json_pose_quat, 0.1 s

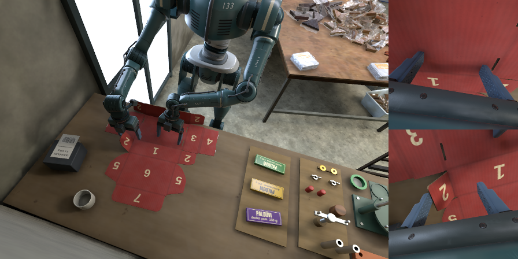R 568 -190 81, -1 7 -100, -13 99 7, 81. L 481 -40 17, 31 -1 -95, 3 100 0, 100. Base. Camera 951 214 878, -54 -15 -83, -36 93 6
{"right": {"position": [0.568, -0.190, 0.081], "rotation": [0.003, 0.065, -0.997, -0.034], "gripper": 0.081}, "left": {"position": [0.481, -0.040, 0.017], "rotation": [0.156, 0.015, 0.988, -0.002], "gripper": 0.100}, "base": [0.000, 0.000, 0.000]}

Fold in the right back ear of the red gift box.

{"right": {"position": [0.564, -0.159, 0.086], "rotation": [0.008, 0.069, -0.994, -0.085], "gripper": 0.070}, "left": {"position": [0.477, -0.038, 0.006], "rotation": [0.147, 0.019, 0.989, 0.004]}, "base": [0.000, 0.000, 0.001]}
